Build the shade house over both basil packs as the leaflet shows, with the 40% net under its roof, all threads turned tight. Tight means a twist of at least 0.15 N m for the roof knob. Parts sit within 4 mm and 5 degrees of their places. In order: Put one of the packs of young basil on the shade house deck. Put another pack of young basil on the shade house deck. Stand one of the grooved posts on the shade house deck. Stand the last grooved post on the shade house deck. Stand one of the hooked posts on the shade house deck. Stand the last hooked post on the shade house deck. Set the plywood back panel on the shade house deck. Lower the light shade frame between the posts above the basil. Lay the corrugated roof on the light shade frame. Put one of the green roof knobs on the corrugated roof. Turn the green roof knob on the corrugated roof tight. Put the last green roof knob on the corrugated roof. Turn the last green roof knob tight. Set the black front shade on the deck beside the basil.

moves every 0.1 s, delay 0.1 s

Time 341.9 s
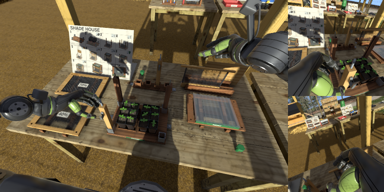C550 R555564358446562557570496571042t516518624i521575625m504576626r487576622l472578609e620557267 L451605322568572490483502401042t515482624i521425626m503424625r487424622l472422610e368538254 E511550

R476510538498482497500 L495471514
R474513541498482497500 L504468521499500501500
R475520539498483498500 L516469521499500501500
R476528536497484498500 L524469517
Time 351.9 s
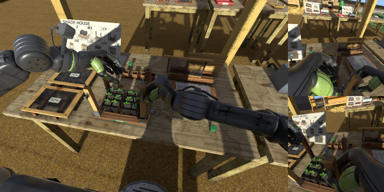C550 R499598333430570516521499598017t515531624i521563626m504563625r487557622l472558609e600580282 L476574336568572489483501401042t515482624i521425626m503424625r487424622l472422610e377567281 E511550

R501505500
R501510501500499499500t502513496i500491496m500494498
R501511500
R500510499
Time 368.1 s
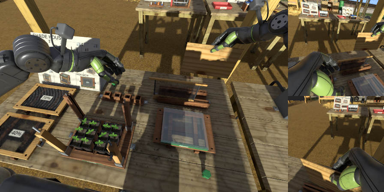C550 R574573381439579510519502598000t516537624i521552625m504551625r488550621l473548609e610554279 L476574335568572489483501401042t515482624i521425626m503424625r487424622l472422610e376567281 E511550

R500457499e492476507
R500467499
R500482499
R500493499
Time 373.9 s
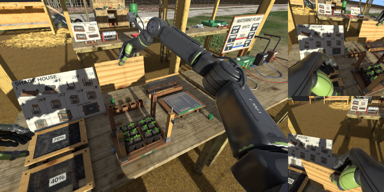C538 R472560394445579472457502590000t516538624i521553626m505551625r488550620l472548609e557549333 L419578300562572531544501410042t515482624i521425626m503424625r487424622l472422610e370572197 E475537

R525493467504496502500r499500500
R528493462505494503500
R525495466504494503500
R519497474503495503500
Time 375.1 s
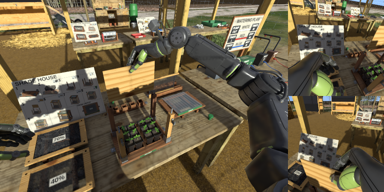C538 R485560376441578478451487586000t516538624i521553626m505551625r487550621l472548609e583554325 L419579300562572531544501410042t515482624i521425626m503424625r487424622l472422610e370571197 E475537

R501507499
R500507499
R500508499
R500507499
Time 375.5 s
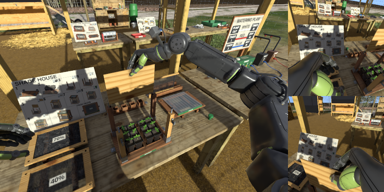C538 R485564376441578479451486586000t516538624i521553626m505551625r487550621l472548609e585556324 L419578300562572531544501410042t515482624i521425626m503424625r487424622l472422610e370572198 E475537

hold
R501500499
hold
hold
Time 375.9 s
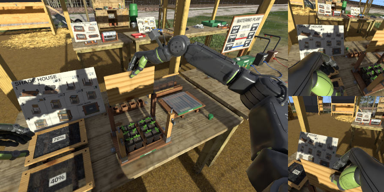C538 R485565376441578479451486586000t516538624i521553626m505551625r487550621l472548609e585557324 L419578300562572531544501410042t515482624i521425626m503424625r487424622l472422610e370572198 E475537

R500502499501501500500
R500504499
R501505498500501500500
R501504498
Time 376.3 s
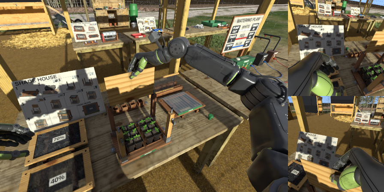C538 R485567376441578480452485586000t516538624i521553626m505551625r487550621l472548609e585558324 L419578300562572531544501410042t515482624i521425626m503424625r487424622l472422610e370572198 E475537

R500504499
R500503499
R500504499m500494497r501499500l501500500
R501504499
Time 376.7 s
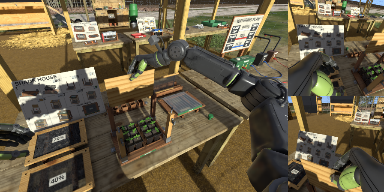C538 R485569376440578480452486587000t516538624i521553626m505551625r487550621l472548609e586559324 L419578300562572531544501410042t515482624i521425626m503424625r487424622l472422610e370572198 E475537

hold
hold
hold
R501509499
R501520499
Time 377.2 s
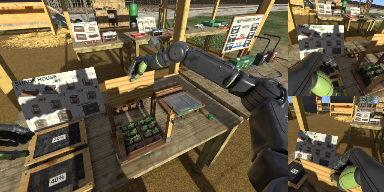C538 R485570376440578480452486587000t516538624i521553626m505551625r488550621l473548609e586559323 L419578300562572531544501410042t515482624i521425626m503424625r487424622l472422610e370572198 E475537

R500525498
R500526498
R501527498501500500500
R501527499e502507498
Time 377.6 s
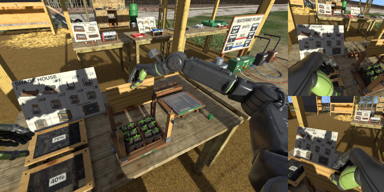C538 R485581376440578480452486587000t516538624i521553626m505551625r488550621l473548609e587563322 L419578300562572531544501410042t515482624i521425626m503424625r487424622l472422610e370572198 E475537

R500526499e502506498
R500526499
R501527498
R500526498
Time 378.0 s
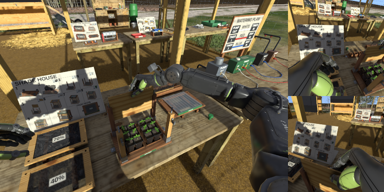C538 R485593376441578481452485586000t516538624i521553626m505551625r488550621l473548609e588566322 L419578300562572531544501410042t515482624i521425626m503424625r487424622l472422610e370572198 E475537

R500522499
R501518499
R501513499
R500509498
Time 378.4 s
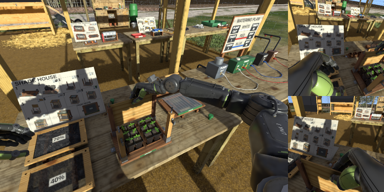C538 R485603376441578481452485586000t516538624i521553626m505551625r488550621l473548609e588570321 L419578300562572531544501410042t515482624i521425626m503424625r487424622l472422610e370572198 E475537

R500505498
hold
hold
Rt500509497i500495498m500497498
Rt499500500i500499500m500499500r500499500
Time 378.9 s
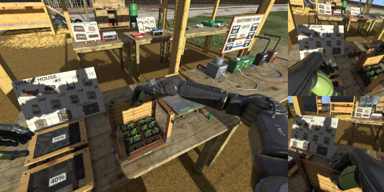C538 R485606376441578481452485587000t516537624i521553626m504551625r488550621l473548609e588571321 L419578300562572531544501410042t515482624i521425626m503424625r487424622l472422610e370572198 E475537

Rt500498500i500502500m500502500r500502500l500502500
Rt500496500i500504500m500504500r500504500l500505500
Rt500490500i500513500m500513500r500510500l499512500
Rt500486500i500516500m500517500r500515501l499520500
Rt500492500i500511499m500513500r500511500
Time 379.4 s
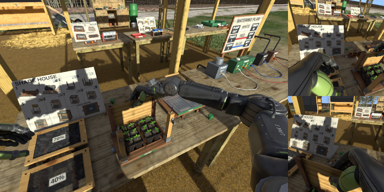C538 R485606376441578481452485587016t516530624i521562626m504560625r488557621l473557609e588571321 L419578300562572531544501410042t515482624i521425626m503424625r487424622l472422610e370572198 E475537

Rr500510500l500510500
Ri500501500l500504500
hold
R501494499t499500500
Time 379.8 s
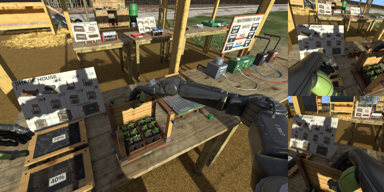C538 R485606376441578481452485587030t516524624i521570625m504570625r488569621l472571609e588571321 L419578300562572531544501410042t515482624i521425626m503424625r487424622l472422610e370572198 E475537

R501486498
R502479497
R502475496
R502476496
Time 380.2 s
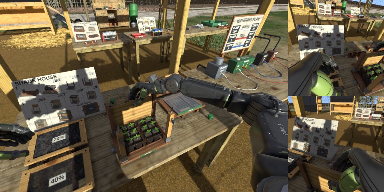C538 R485600375441578481452485587031t515524624i521570625m504570625r488570621l472571609e589570321 L419578300562572531544501410042t515482624i521425626m503424625r487424622l472422610e370572198 E475537

R502478496
R502485497
hold
hold
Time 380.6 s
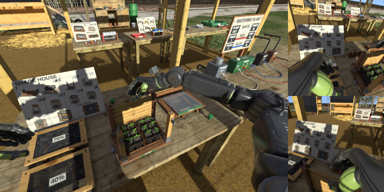C538 R486593374441578481452485587031t515524624i521570625m504570625r488570621l472571609e590567321 L419578300562572531544501410042t515482624i521425626m503424625r487424622l472422610e370572198 E475537

R500499499
hold
Re500492501
Re500484502
Re500482502
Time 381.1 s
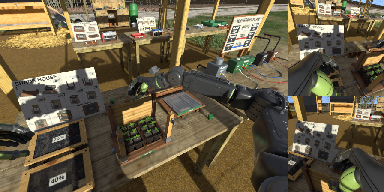C538 R486593374441578481452485586031t515524624i521570625m504570625r488570621l472571609e590566321 L419579300562572531544501410042t515482624i521425626m503424625r487424622l472422610e370572198 E475537

Re501483501
Re499483502
Re499482501 Le500500501
Re498481501 Le500499501
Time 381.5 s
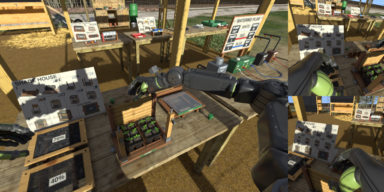C538 R486593374440578481452485586031t515524624i521570625m504570625r488570621l472571609e590558321 L419578300562572531544501410042t515482624i521425626m503424625r487424622l472422610e370572198 E475537

Re497481501
Re498482500
Re496484501
R501499499e495483501
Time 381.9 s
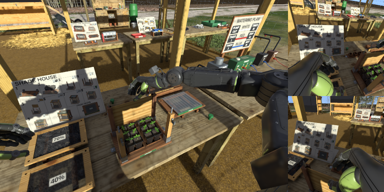C538 R486593374440578481452485587031t515524624i521570625m504570625r488570621l472571609e589550321 L419578300562572531544501410042t515482624i521425626m503424625r487424622l472422610e370571198 E475537

Re495485501
hold
hold
hold
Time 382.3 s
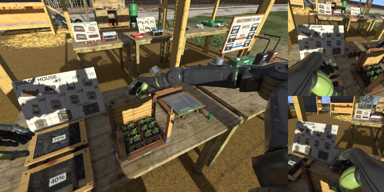C538 R486593374440578481452485586031t515524624i521570625m504570625r488570621l472571609e588544321 L419579300562572531544501410042t515482624i521425626m503424625r487424622l472422610e370571198 E475537

E510504
E535514
E565526
E588534
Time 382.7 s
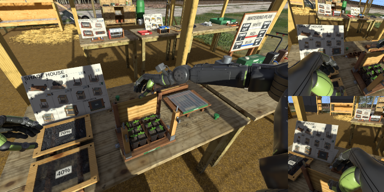C539 R497592375439578485459485590031t515524624i521570625m504570625r488570621l472571609e595544314 L425578307564572526537501407042t515482624i521425626m503424625r487424622l472422610e368571208 E480539

E592536
E573528
hold
hold
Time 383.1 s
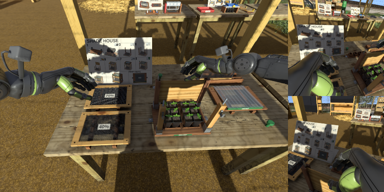C547 R549589368438578508493485599031t515524624i521570625m504570625r488570621l472571609e619541276 L457575329569572502502501400042t515482624i521425626m503424625r487424622l472422610e369568256 E500547

hold
hold
hold
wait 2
R492491493496502498500t500489500i500511500m500511500r500512500l500512500 L495506501497497500500t500510500i500489500m501490500r500489500l500489500
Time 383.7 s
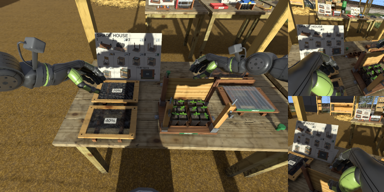C548 R554589366438578510497485599031t515524624i521570625m504570625r488570621l472571609e621540272 L461575331569572500498501400042t515482624i521425626m503424625r487424622l472422610e370567262 E502548

R482483487492505497500t500477500i500523500m500523500r500519501l500519499e492473503 L489513504494494500500t500518500i500482500m501482500r500482500l501485498
R471479483489508497500i500521500l500518498e490474505 L482519506491491500500
R464482481487510497500t500487500m500512500r500513500l501509498e487482511 L479523507489489500500m500492500l500494498
R460485482487512498500e482481516 L480524506488489500500
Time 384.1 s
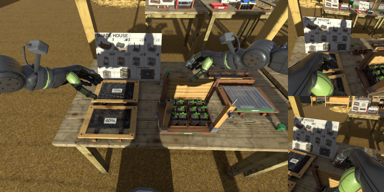C548 R545583360442581505505498600073t515503624i521592626m504591625r488588622l472591608e618532273 L455581333569572499508491401076t515498624i521408626m504408625r487407622l473411609e369567260 E502548

R459491484486512499500e476477520 L481523506488489501500
R458496485486512500500 L482522505489488501500l500498499
R459502486487512500500 L484522504489488500500
R461506488488513500500 L485521503489488500500
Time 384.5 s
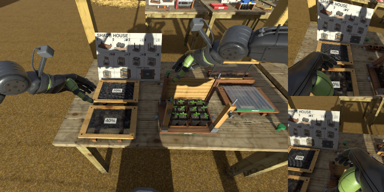C548 R527580353443582498523518596078t515500624i521593626m504593626r488594622l473592608e609523281 L447592336570572498525474407078t515500624i521407626m504407625r487407622l472406608e369567258 E502548

R463509489488514501500e464487523 L486520503489488501500
R465513490489514501500e464490522 L487519503489488500500
R469515491489514501500e465495521 L488519503489488500500
R472518492489514501500e466499519 L489519502489488500500
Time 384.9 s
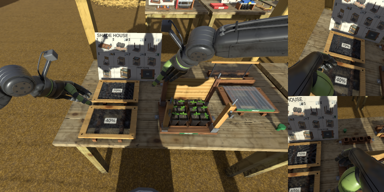C548 R511585349442581496541534585078t515500624i521593626m504593626r488594622l473592608e594517291 L441601338570571499541458419078t515500624i521407626m504407625r487407622l473408608e370568258 E502548

R474519494490514501500e467502518 L490519502489489500500
R477521494490514501500e469505517 L490518502489488501500
R480522494491515501500 L490517502490488501500
R482524494491515501500 L491517502490488500500
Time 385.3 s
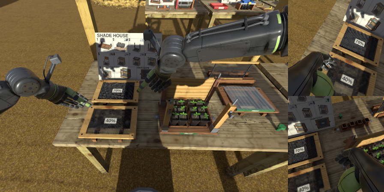C548 R500594347440580495557547567078t515500624i521593626m504593626r488594622l473592608e580518298 L436610339570571500554446435078t515500624i521407626m504407625r487407622l473408608e371571260 E502548

R484524495491515500500 L491516502489488500500
R486524495492515500500e479522514 L492515501489488501500
R488525495492515500500e482524513 L492515501489488501500
R491525495491515499500 L492514501489488501500
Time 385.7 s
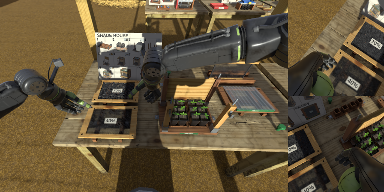C548 R493606345439579499570555546078t515500624i521593626m504593626r488594622l473592608e570524304 L432617340570571501564437456078t515500624i521407626m504407626r487407622l473408608e373574263 E502548

R492525494492516499500 L492513501489488500500
R493526493492516499500 L493513501490488500500
R494526493492515499500 L493512501490488501500
R495525493492515499500 L494510501489488501500
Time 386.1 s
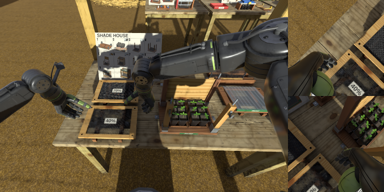C548 R489617343440580503579558520078t515500624i521593626m504593626r488594622l473592608e561532308 L428624341570571502570432479078t515500624i521407626m504407625r487407622l473408608e376577267 E502548

R497524493492515498500 L495508501489489501500
R498520494493513498500 L497506500492491500500
R499515495495509499500 L498504499494493500500
R500508496498505499500
